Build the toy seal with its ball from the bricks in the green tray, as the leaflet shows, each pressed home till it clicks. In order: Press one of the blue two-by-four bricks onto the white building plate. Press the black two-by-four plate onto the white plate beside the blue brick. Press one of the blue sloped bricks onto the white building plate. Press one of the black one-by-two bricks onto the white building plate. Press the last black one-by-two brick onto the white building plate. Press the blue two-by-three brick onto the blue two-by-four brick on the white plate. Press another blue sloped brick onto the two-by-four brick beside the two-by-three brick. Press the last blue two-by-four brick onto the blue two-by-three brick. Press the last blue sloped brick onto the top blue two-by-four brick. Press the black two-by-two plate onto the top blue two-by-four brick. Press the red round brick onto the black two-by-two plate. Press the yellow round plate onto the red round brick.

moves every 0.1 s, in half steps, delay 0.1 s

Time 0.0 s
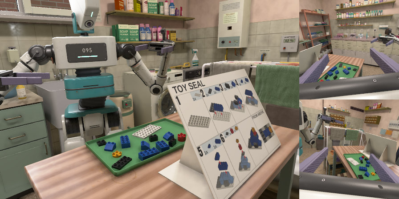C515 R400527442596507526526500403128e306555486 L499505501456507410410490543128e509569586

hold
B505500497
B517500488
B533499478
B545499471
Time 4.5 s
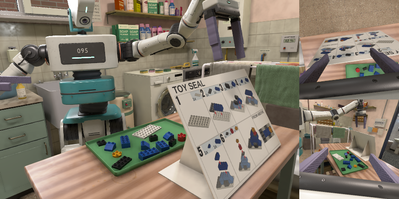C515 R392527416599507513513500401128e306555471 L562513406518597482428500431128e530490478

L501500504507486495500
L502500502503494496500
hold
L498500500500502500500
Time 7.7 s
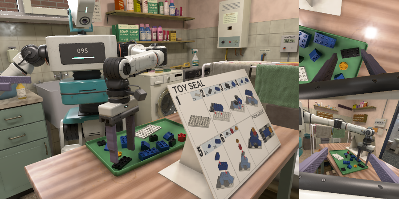C515 R392527416599507513513500401128e306555471 L477583390500600500449500414073e507512459

hold
hold
L502504502
L501510504
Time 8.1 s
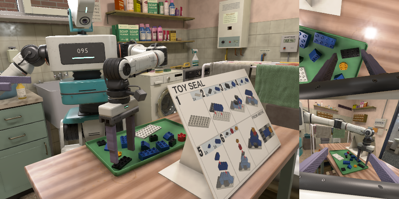C515 R392527416599507513513500401128e306555471 L477583391500600500449500414073e507512459

L499522504500500498500
L500532502
L500530500
L500524500
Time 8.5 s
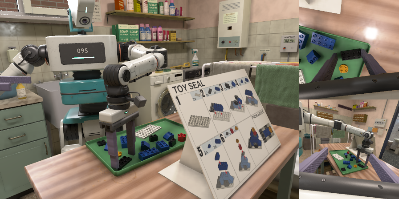C515 R392527416599507513513500401128e306555471 L477588391500600500449500414073e507514459

L502520502
hold
hold
hold
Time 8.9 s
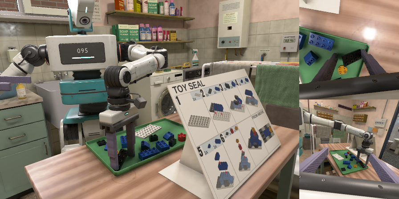C515 R392527416599507513513499401128e306555471 L476589391499600498449498414074e508514460

L503486505
L503462505
L500462500
L500484502
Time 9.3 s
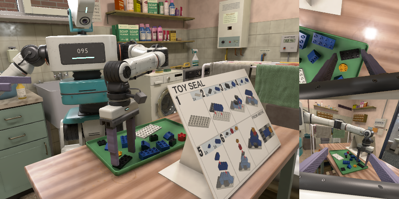C515 R392527416599507513513500401128e306555471 L477583391500600500449500414073e508512460

hold
L500500500
hold
L500498502502500500500
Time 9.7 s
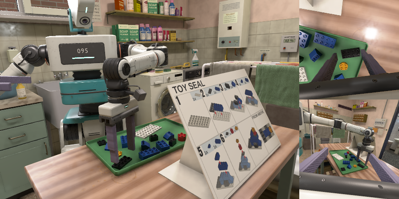C515 R392527416599507513513500401128e306555471 L477583391501600500449500414073e508511459

L501496504
L502496502502500500500
hold
hold
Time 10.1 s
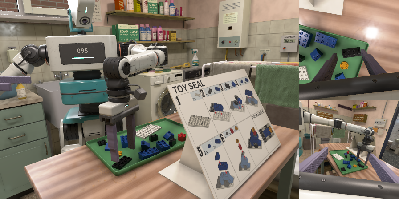C515 R392527416599507513513500401128e306555471 L477582392500600501449501414073e507511459

L498506500
L498514500
L498526500498500500500
L500532500
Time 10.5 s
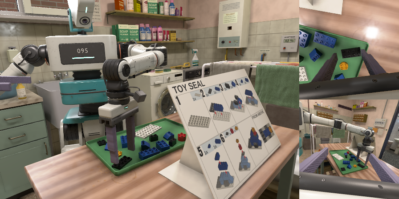C515 R392527416599507513513500401128e306555471 L476586392500600501449501414073e507513459

L502530500
L500524500
L500518500
hold
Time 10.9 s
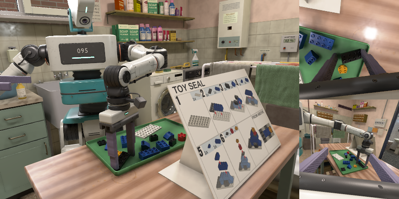C515 R392527416599507513513499401128e306555471 L476589391500600499449499414073e507514460

hold
hold
L503516505
L503500505
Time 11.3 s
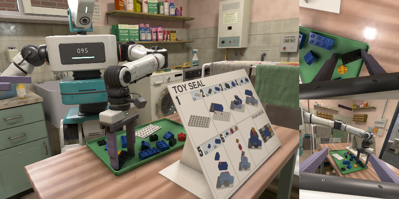C515 R392527416599507513513499401128e306555471 L476589391499600499449498414073e508514460

L503470505
L502456502
L498470500
hold
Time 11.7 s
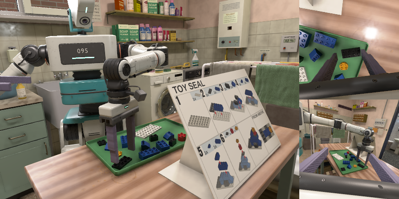C515 R392527416599507513513500401128e306555471 L477582392500600500449500414073e508511460

L500500500
hold
hold
L502500502502500500500
hold
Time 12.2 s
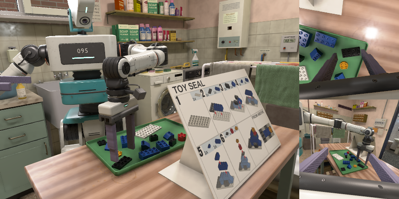C515 R392527416599507513513500401128e306555471 L477582392500600501449501414073e508511459

hold
hold
L500506500
L498514498
L498526498
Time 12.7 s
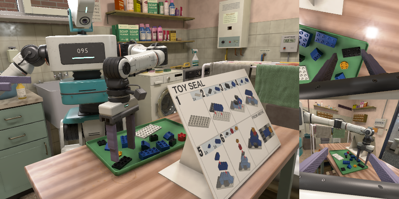C515 R392527416599507513513500401128e306555471 L477583392500600501449501414073e507512459

L500532498
L502530500
L500524500
L500518502
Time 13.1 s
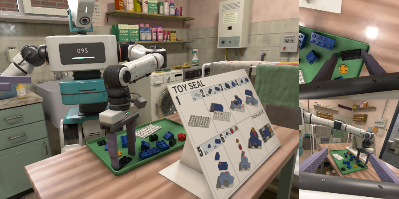C515 R392527416599507513513500401128e306555471 L477588391500600501449501414073e507514459

L501518504
hold
hold
hold
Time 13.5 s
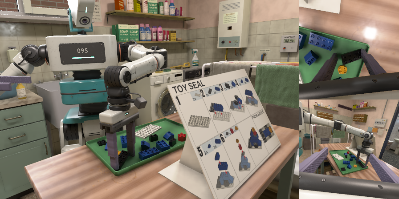C515 R392527416599507513513499401128e306555471 L476589391499600499449499414073e507514460

L503484505
L503458505
L500458500
hold
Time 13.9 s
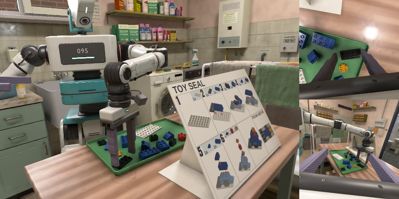C515 R392527415599507513513500401128e306555471 L477585391500600501449501414073e507512459

hold
hold
L500500502
L499498504500502500500
